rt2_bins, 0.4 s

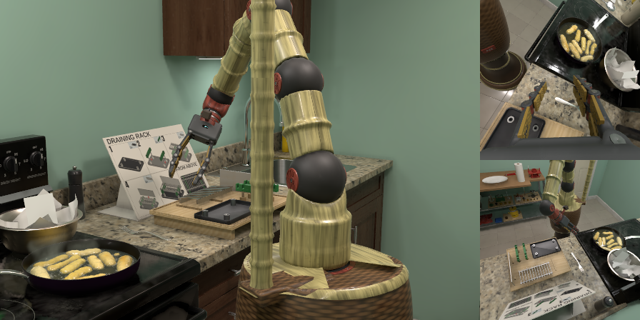R 556 48 200, -22 58 -78, 61 71 35, 61. Base. Camera -945 851 579, 82 -54 -20, -55 -83 0

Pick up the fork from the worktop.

0 158 148 111 78 85 209 193 128 128 128
